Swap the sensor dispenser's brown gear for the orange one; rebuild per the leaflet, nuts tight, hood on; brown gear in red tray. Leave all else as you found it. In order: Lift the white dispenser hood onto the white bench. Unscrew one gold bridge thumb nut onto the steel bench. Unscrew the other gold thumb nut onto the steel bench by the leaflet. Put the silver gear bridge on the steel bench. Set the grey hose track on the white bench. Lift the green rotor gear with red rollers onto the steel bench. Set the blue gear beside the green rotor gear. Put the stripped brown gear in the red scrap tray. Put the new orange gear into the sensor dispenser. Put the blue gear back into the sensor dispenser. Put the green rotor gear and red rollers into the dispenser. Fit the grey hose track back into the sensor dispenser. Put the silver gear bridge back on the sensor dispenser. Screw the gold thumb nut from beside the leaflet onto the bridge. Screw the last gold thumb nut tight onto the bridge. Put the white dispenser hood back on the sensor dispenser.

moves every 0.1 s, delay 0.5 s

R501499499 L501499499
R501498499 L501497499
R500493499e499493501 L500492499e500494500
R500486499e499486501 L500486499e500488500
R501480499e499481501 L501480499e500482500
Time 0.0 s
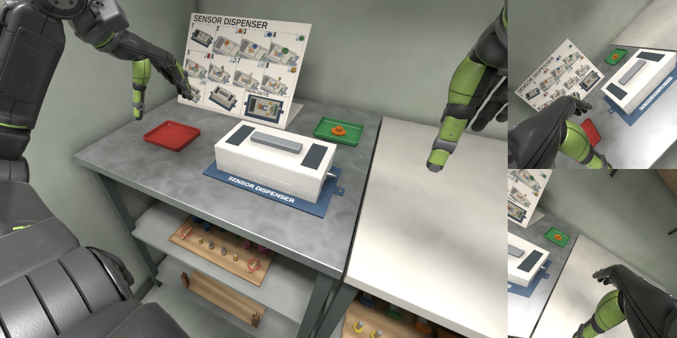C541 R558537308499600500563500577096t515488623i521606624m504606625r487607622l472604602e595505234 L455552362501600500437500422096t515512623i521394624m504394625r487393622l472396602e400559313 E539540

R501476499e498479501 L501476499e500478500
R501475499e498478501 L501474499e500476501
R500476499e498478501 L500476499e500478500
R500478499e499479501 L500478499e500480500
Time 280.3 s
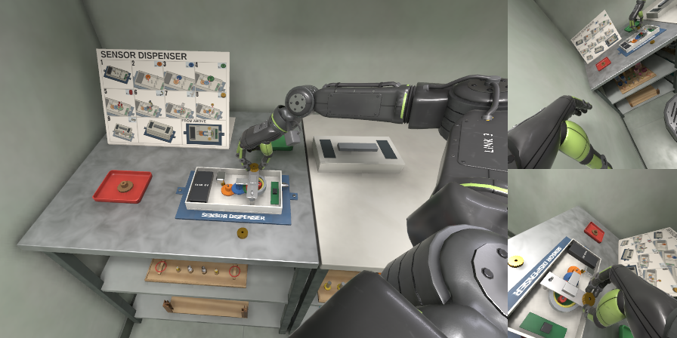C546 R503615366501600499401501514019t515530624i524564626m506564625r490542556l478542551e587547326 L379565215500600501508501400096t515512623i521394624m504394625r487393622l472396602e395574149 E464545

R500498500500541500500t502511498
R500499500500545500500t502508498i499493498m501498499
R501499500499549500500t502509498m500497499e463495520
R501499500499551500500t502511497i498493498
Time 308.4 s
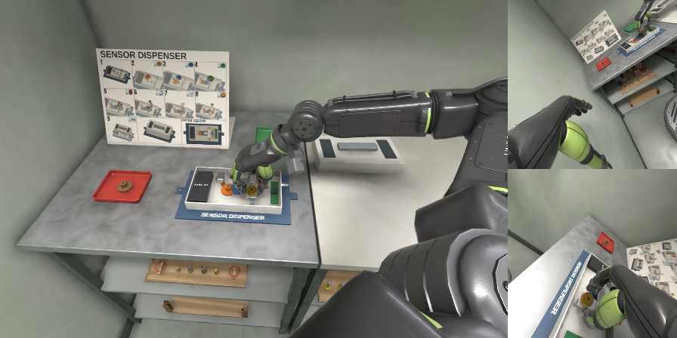C546 R500614346501600500400501506030t515524625i524569626m507569625r490540566l479539560e593546322 L379564215500600501508501400096t515512623i521394624m504394625r487393622l472396602e395574148 E464545

R499500500500449499500
R500499500501449499500
R500500499501449500500
R499500500501448500500t495501499e457497511
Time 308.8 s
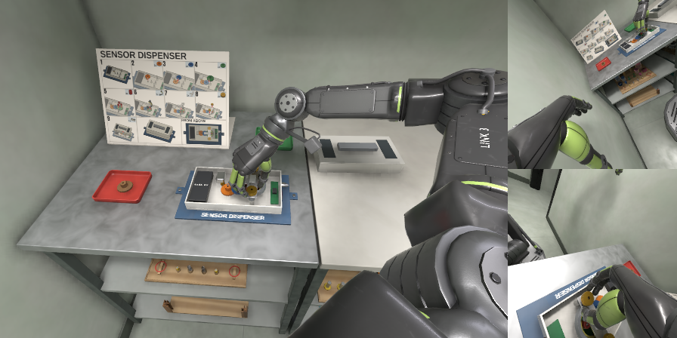C546 R501614346500600501416500446030t515524625i524569626m507569625r490540566l479539560e584546328 L379564215500600501508501400096t515512623i521394624m504394625r487393622l472396602e395574148 E464545

R497500500501448500500t490501499
R496500500501448500500e464494505
R494500499501447500500t481499500e468494503
R493500499502449500500t479495501e472495502
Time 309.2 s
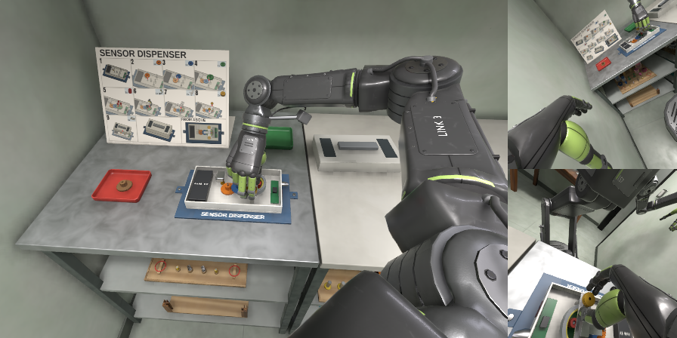C546 R501613345500600500476500403031t521523625i524569626m507569625r490540566l479539560e567544336 L379563215500600501508501400096t515512623i521394624m504394625r487393622l472396602e394573148 E464545

R499500500501459499500t497498500e485494500
R502500500501470500500t504499501
R502500500501484500500
R502499500500495500500t503500500
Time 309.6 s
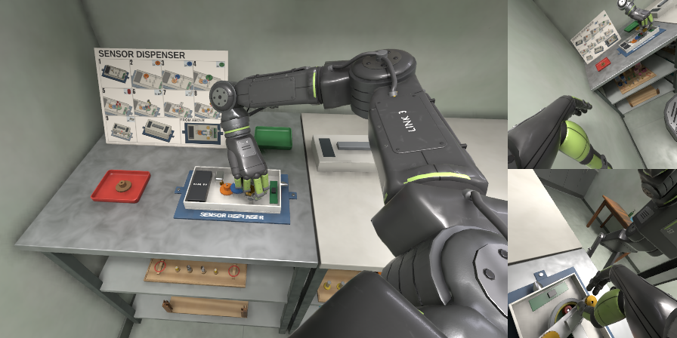C546 R501613345499600499550500413026t520528624i524569626m507569625r490540566l479539560e551543340 L379563215500600500508500400096t515512623i521394624m504394625r487393622l472396602e394573148 E464545

hold
hold
Rt500505500i500494500m500495500
R501500500
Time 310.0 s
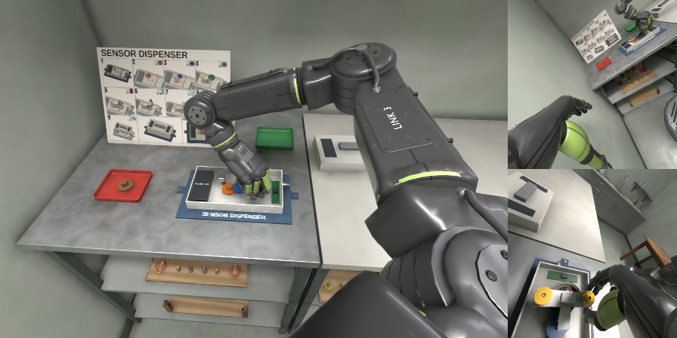C546 R500613345500600500588500452030t513524624i524569626m507569625r490540566l479539560e544541340 L379564215500600501508501400096t515512623i521394624m504394625r487393622l472396602e395573149 E464545

Ri500494500m500495500
R501500500t500504500i500500499m499500500
Rt501500500i499498500m500499500
Rt501504499i499495499m500497499l500500499
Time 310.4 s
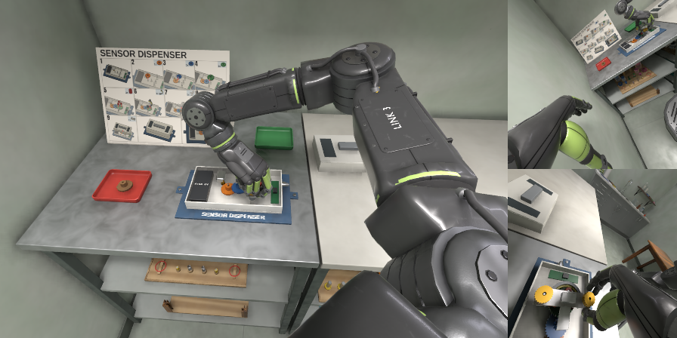C546 R500613345500600499589500454029t515525624i524569626m507569625r490540566l479539560e543541340 L379564215500600501508501400096t515512623i521394624m504394625r487393622l472396602e395573148 E464545

R501500500t501508498i499493499m500494498r500500497l500500497
Rt501511497i499492498m499493498l501500497
R501500500500504500500r500500497l501501497
R501500500500522500500m500495498r500500497l501501497
R500500500500541501500e513505500
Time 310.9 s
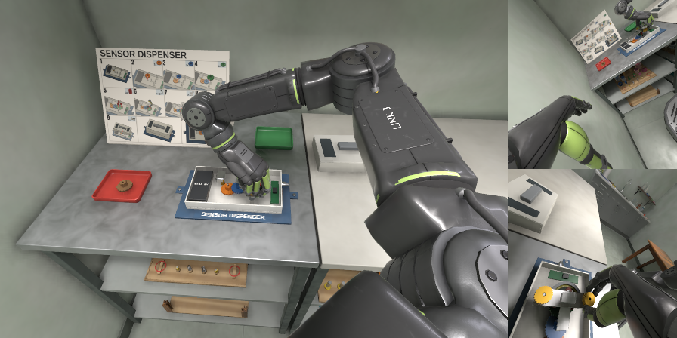C546 R500613345500600500589500454021t515529625i524565626m506565626r490540566l479539560e543541340 L379564215500600501508501400096t515512623i521394624m504394625r487393622l472396602e395573149 E464545

R500500500500549501500r500500497l500500498
R501499500499551501500r500501497l500500498e525503498
R501499501499552501500
R500499501500552501500t500510497r500501498l500501498
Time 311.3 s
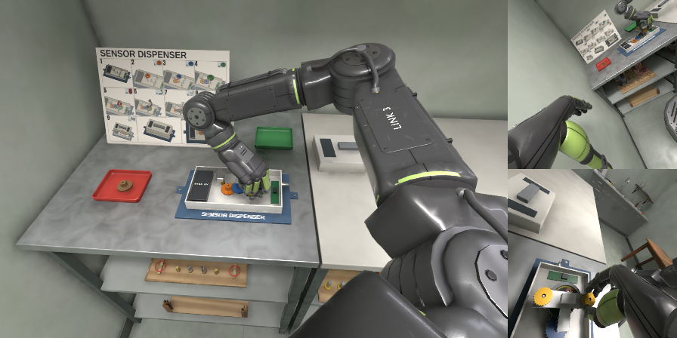C546 R501613345500600500585500448019t515530624i524564626m506564625r490540562l479540556e543541340 L379564215500600501508501400096t515512623i521394624m504394625r487393622l472396602e395573149 E464545

R500499500500551501500e540503491
R500499500499551501500
R500499501499552501500r500501499l500501499e544500484
R500499501500552501500
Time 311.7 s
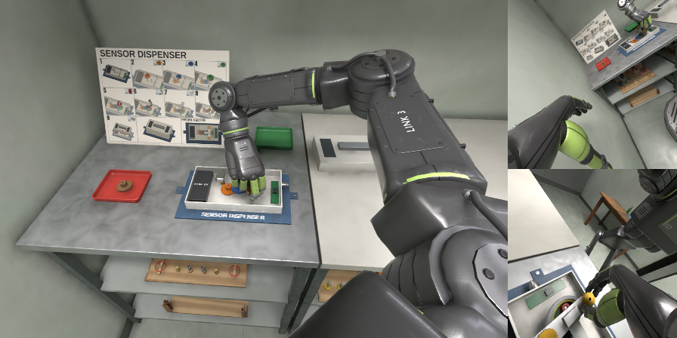C546 R500614345500600500528500404019t515530624i524564626m507564625r490541559l479540553e551543340 L379564215500600501508501400096t515512623i521394624m504394625r487393622l472396602e395574148 E464545

R500498501500551501500
R500498501500550501500r500501499
R500499501500545501500
R500499501500540501500e521499484
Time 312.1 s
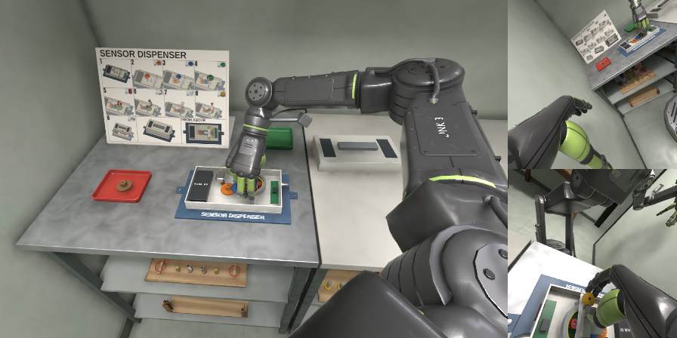C546 R500614345500600500453500412019t515530624i524564626m507564625r490541557l478541552e568545336 L379564215500600501508501400096t515512623i521394624m504394625r487393622l472396602e394573148 E464545

R500498501500537501500
R500498500499535501500
R499499500499533501500e509508493 Le500499500
R499499500499533500500
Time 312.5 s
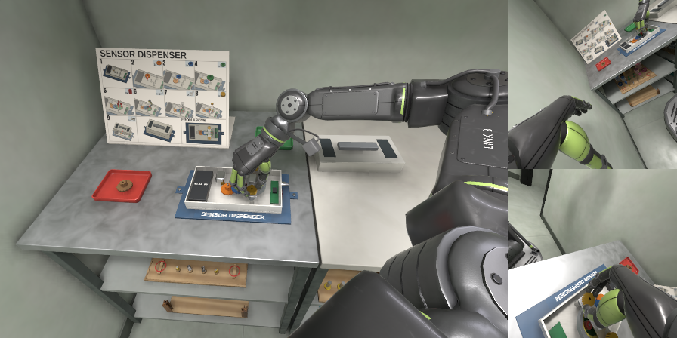C546 R500614345501600500405501468019t515530624i524564626m507564625r490542556l478542551e585546328 L379564215500600501508501400096t515512623i521394624m504394625r487393622l472396602e394574149 E464545

R500499500499535500500
R500499500500537500500
R500499500500539500500
R500500500499543500500
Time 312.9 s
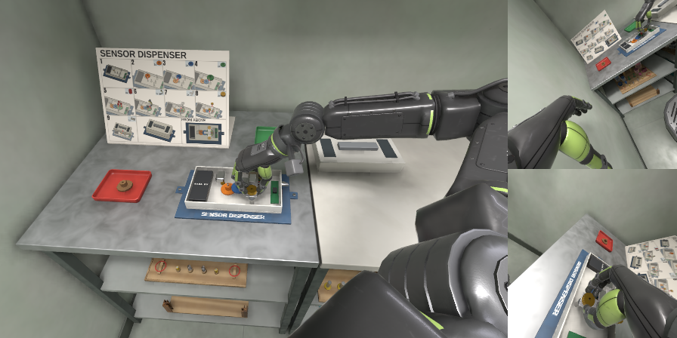C546 R501614345500600500401500516019t514530624i524563626m507564625r490543556l478542551e593546322 L379564215500600501508501400096t515512623i521394624m504394625r487393622l472396602e394574149 E464545

R500500500499546500500
R500500500499549500500t503511497
R500500500499551499500
R500500500499552499500e446501524
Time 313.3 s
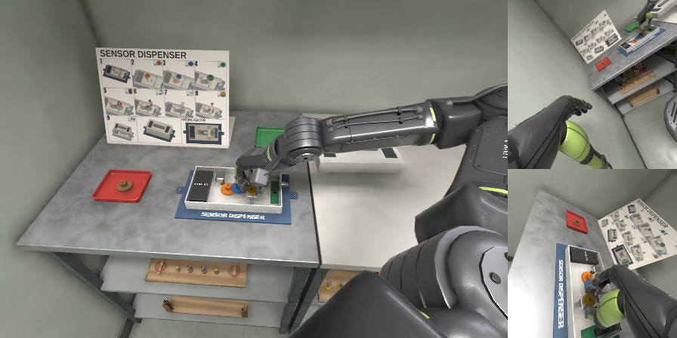C546 R500614345500600500427500569019t513529624i524563626m506564625r490543556l478542551e593548322 L379564215500600501508501400096t515512623i521394624m504394625r487393622l472396602e395573148 E464545

R500501500499552499500
R500501500499552499500e452501513 Le500500500
R500501499499550499500e456489509 Le498501500
R500500499499540499500e467482505
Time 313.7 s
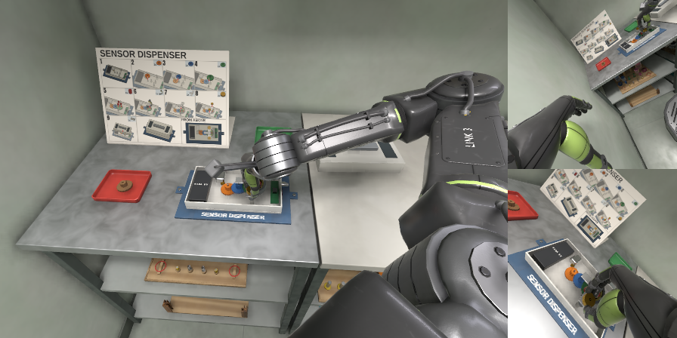C546 R500614345499600500480500598019t513529624i524563626m506564625r490543556l478542551e580548331 L379564215500600501508501400096t515512623i521394624m504394625r487393622l472396602e394573148 E464545

R501500500499529499500e478484502
R501500500498515499500
Rt504510498
R501500500499501500500
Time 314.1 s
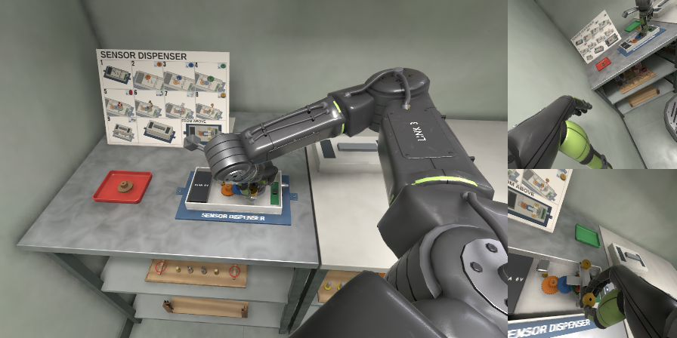C546 R500614345499600500561500579019t513530624i524563626m506564625r490543556l478542551e559549339 L379565215500600501508501400096t515512623i521394624m504394625r487393622l472396602e395574148 E464545

hold
R500500500500499500500t502507498i499496498m500497499
R500500500500497500500t500502500i500499500m500499500
R501500500500490501500t500499500i500501500m500501500
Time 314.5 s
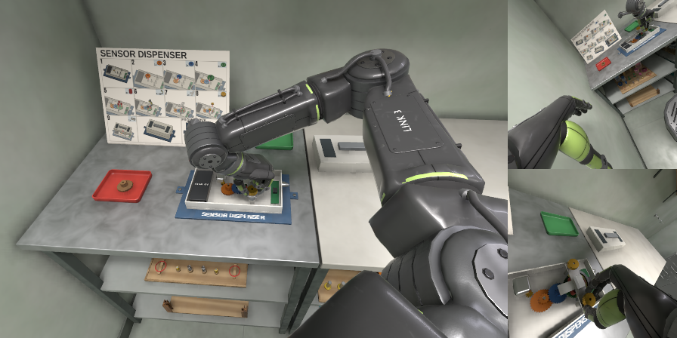C546 R501614345500600500585499553019t514530624i524563626m506564625r490543556l478542551e549543340 L379564215500600501508501400096t515512623i521394624m504394625r487393622l472396602e395573148 E464545

R501500500500473501500t500496500i500503500m500503500e516494498
R501500500500457500500t500495500i500504500m500504500
R501499500501450500500t500497500
R502499500501450500500e543496489
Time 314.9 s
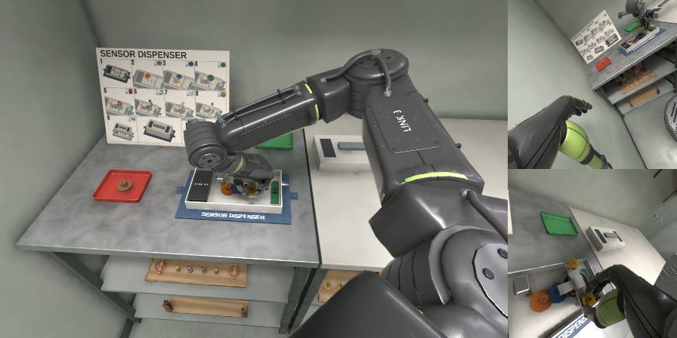C546 R500614345501600500584499554019t515530624i524564625m506564625r490543556l478542551e549543340 L379564215500600501508501400096t515512623i521394624m504394625r487393622l472396602e395573148 E464545

R502499501501450500500
R501498500501449500500i500502500
R501499500500449500500i500501500e553506475
R501499501500450500500
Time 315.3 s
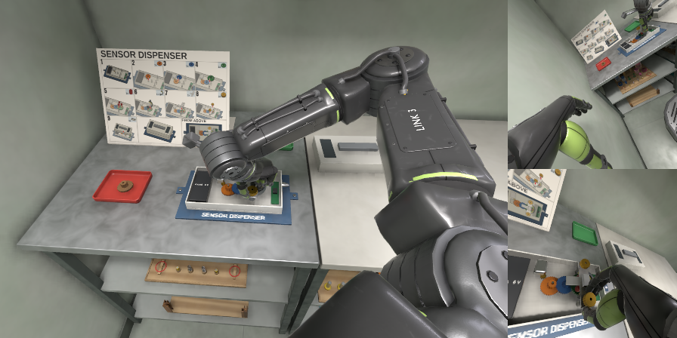C546 R500614345500600499551500586027t515525624i524566626m506568625r490543556l478542551e555542339 L379564215500600501508501400096t515512623i521394624m504394625r487393622l472396602e395574148 E464545

R501499502501455501500i500499500
R501499501501459501500i500501500
R501499501500462500500r500499502l500499502
R501499502500466500500r500499504l500499503
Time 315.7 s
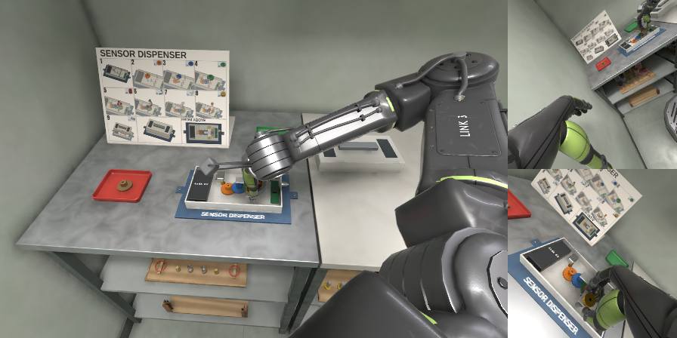C545 R500613345501600500477500597028t515525624i524569626m506568625r490543556l478542551e575542333 L379564215500600501508501400096t515512623i521394624m504394625r487393622l472396602e395573148 E464545

R501500502500469501500r500497505l501497504
R500499502500469501500r500499506l501499505
R500499502500468500500i500499499e496504505
R500500501501467500500r500501503l500500503
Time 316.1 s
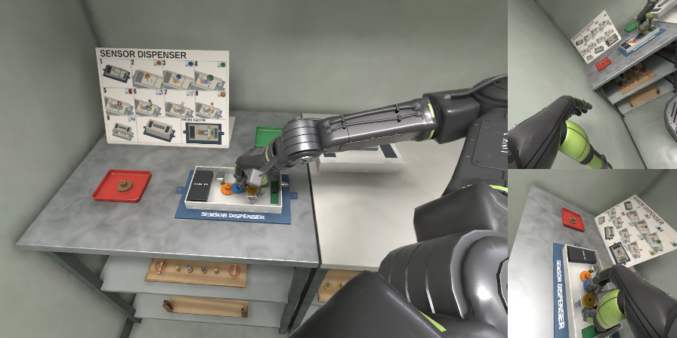C546 R500614345501600501421501562029t515525624i524569626m506568625r490543556l478542551e591545323 L379564215500600501508501400096t515512623i521394624m504394625r487393622l472396602e394573148 E464545

R500501500500465500500r500500502
R499499500500461500500l500500502
R499499500501457500500r500499501
R500500500501453500500
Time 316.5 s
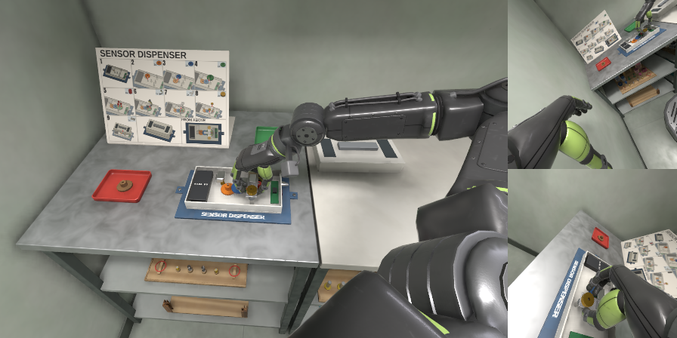C546 R500614346500600500402500518029t515525624i524570626m506569625r490540563l479539556e593545321 L379564215500600501508501400096t515512623i521394624m504394625r487393622l472396602e395573148 E464545

R500500499500450499500e461496521
R499500499500449499500
R499499500501449500500
R500500500501449500500t499500500e457498514
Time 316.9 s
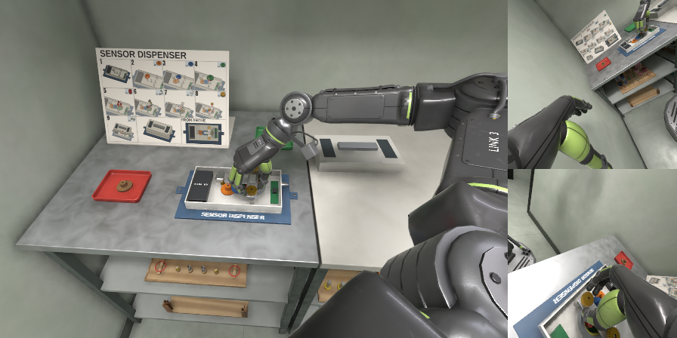C546 R500614345500600500407500463029t515525624i524569625m506569625r490540565l478539559e588546326 L379564215500600501508501400096t515512623i521394624m504394625r487393622l472396602e395573148 E464545

R499500500501449500500
R497500500502448500500t491500500e458496509
R496500500502448500500
R495500500501447500500t481498500e466495504
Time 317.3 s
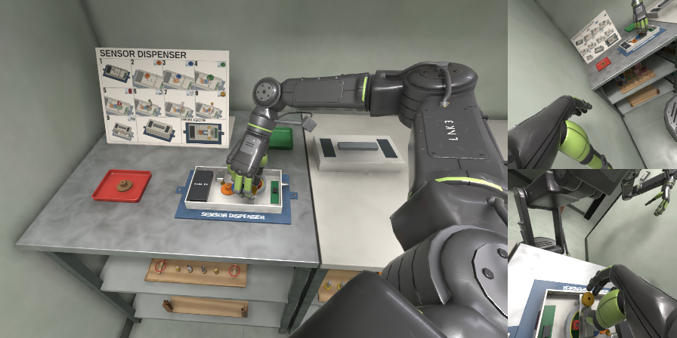C546 R500613345500600500457500410029t518524624i524569625m506569625r490540566l478539560e572546335 L379564215500600501508501400096t515512623i521394624m504394625r487393622l472396602e395573148 E464545

R496501500501449499500t485495500e473494502
R500500500501458499500t498499500e482495501
R502500500501469500500t504500501
R502499500501483500500
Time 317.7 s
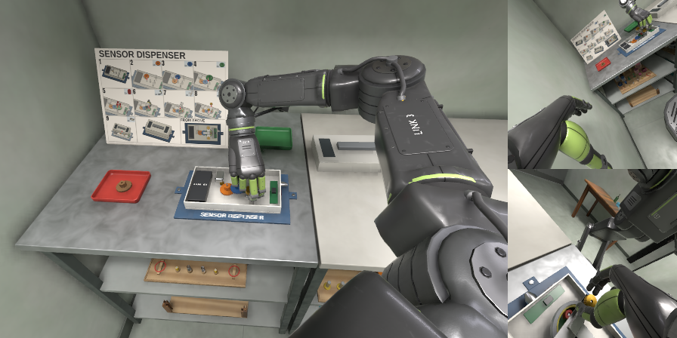C546 R501613345500600499521499402027t529527624i524569625m506569625r490540566l478539560e555545339 L379564215500600501508501400096t515512623i521394624m504394625r487393622l472396602e394573148 E464545

R502499500
Rt501500500
hold
Rt500506500i500497501m500495500
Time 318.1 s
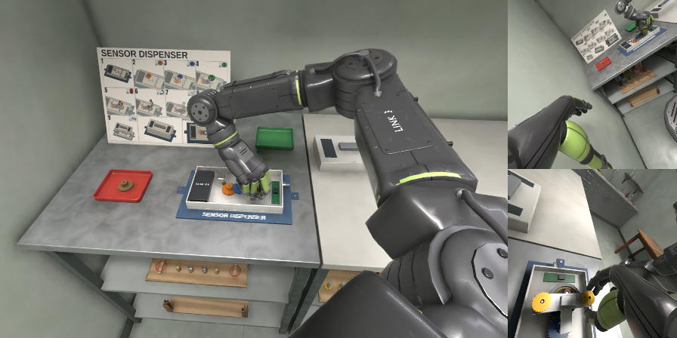C546 R501614345500600499581499441029t510524624i524569625m506569625r490540566l478539560e545543340 L379564215501600501508501400096t515512623i521394624m504394625r487393622l472396602e396573148 E464545

R501500500
Rt500506500i499495500m500495500
Rt500506500i499493500m500500499
R501500500t500502499i500498499m500499499
Rt501506498i500497499m500496499l501500499
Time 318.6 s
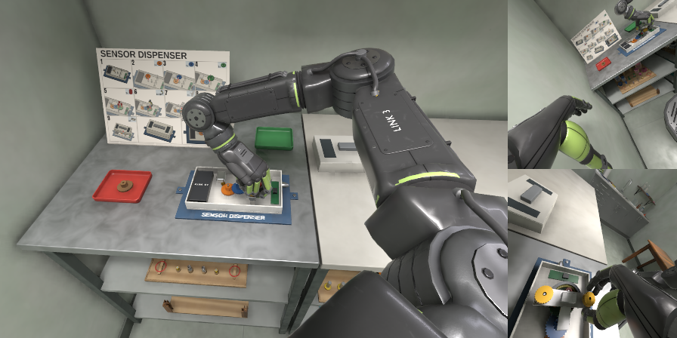C546 R500614345500600500589500453029t515525625i524569625m506568625r490540566l478539560e544543340 L379564215500600501508501400096t515512623i521394624m504394625r487393622l472396602e395574148 E464545

Rt501510496i499495498m500494498r500500497l501500497
Rt501509498i499495499m500495499
R501500500500502500500t501509498r500500497l500500497
R501499500500519501500r500500497l500500498
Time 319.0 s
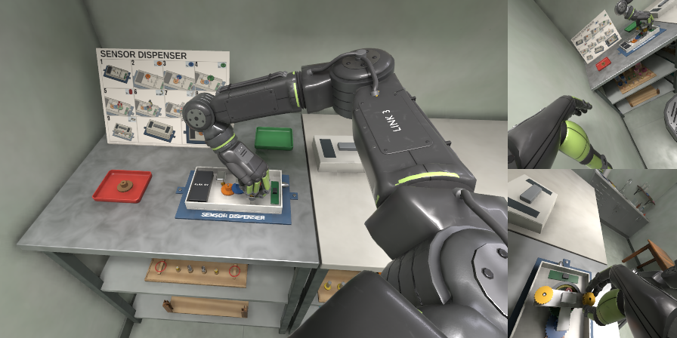C546 R500614345500600500588500453020t515530625i524565626m506566625r490540566l478539560e544543341 L379564215500600501508501400096t515512623i521394624m504394625r487393622l472396602e395574148 E464545

R501499500500539501500r500500497l500500498e511504500
R501500500499550501500m499495498r500500497l501501498
R501499500499552501500t501510497r500500497l501501498e525505498
R501499500499551501500i499494498m500494498r500501498l500501498
R501499500499551500500t501511497m500495498r499501498l500500498e534502494
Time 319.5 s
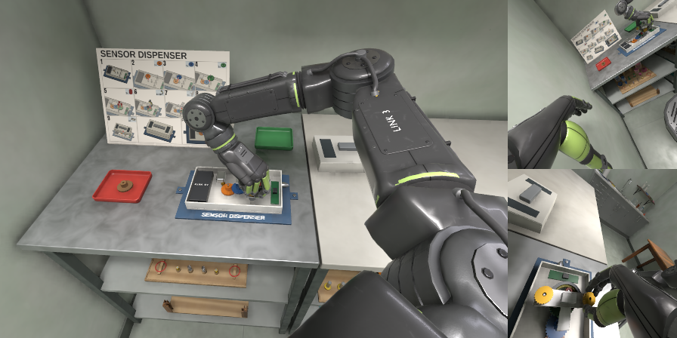C546 R500614345500600500588500453019t515530624i524565626m507565625r490540563l479539557e544543341 L379564215500600501508501400096t515512623i521394624m504394625r487393622l472396602e395574148 E464545

R500499500500551500500l500501498
R500499500500552501500r500501499
R501498500500551501500e544499484
R501498500499551501500r500502499l500500499
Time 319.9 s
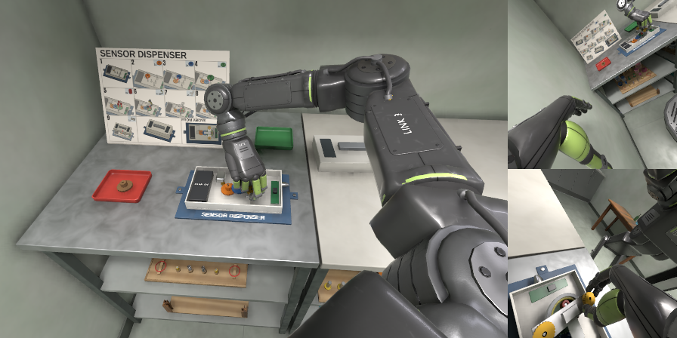C546 R500614345500600500539500408019t515531624i524565626m506565625r491540559l479540554e552545340 L379564215500600501508501400096t515512623i521394624m504394625r487393622l472396602e395573148 E464545

R500498500500551501500m500494498
R500498500500551501500
R500498500500546502500
R500498501500540501500
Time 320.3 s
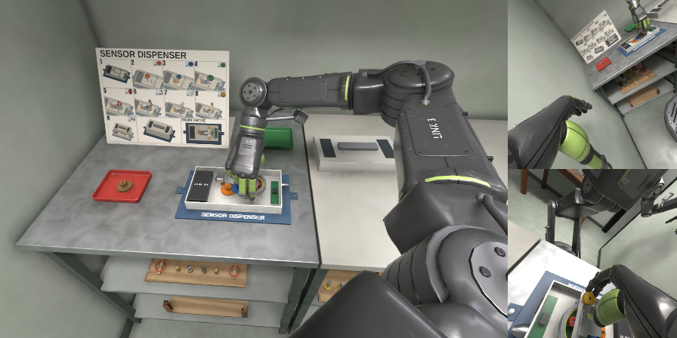C546 R500614345501600500463501407019t515531624i524565625m506564625r490541557l479541551e568547336 L379564215500600501508501400096t515512623i521394624m504394625r487393622l472396602e395573148 E464545

R499498501499537501500
R499498500499535501500e511499490
R499498500499533501500
R499499500499533500500t500512496m500495498
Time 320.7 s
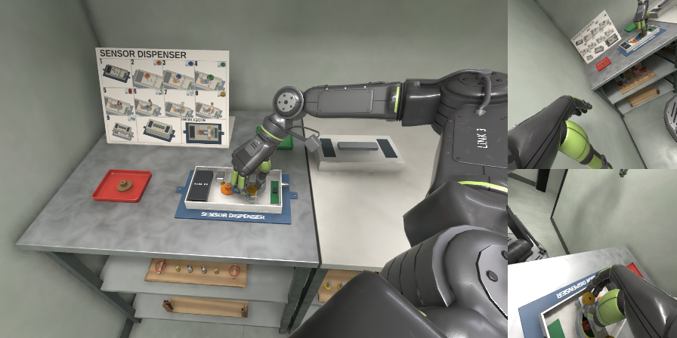C546 R501614345501600500413501451019t515531624i524565625m506564625r490542556l478541551e585547327 L379564215500600501508501400096t515512623i521394624m504394625r487393622l472396602e395573148 E464545

R499499499500535500500
R499499500500537500500
R500499500499538500500
R500499500499542500500
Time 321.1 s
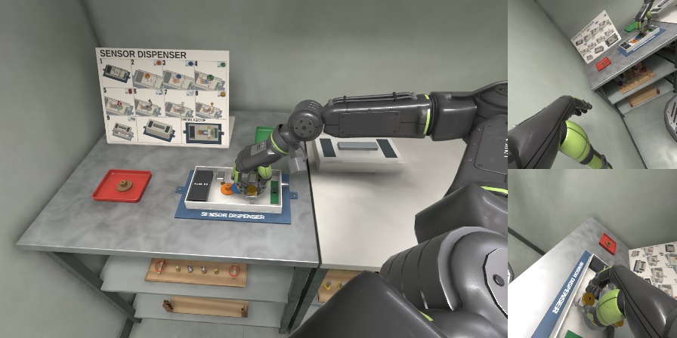C546 R501614345501600500401501515019t515530624i524564625m506564625r490542556l478541550e593547322 L379564215500600501508501400096t515512623i521394624m504394625r487393622l472396602e394573148 E464545

R499500500500547500500
R499500501500549499500t503512497
R500500501499551499500
R500500501499553499500
